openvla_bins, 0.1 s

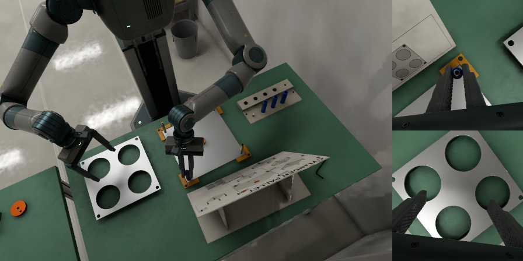R -341 122 989, 35 53 77, -32 84 -43, 113. L -33 162 1003, 4 77 63, -99 -3 10, 18. Base. Camera 1013, -7 -48 -87

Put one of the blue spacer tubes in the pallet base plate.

128 128 128 128 128 128 225 128 128 128 128 128 128 76 128 128 128
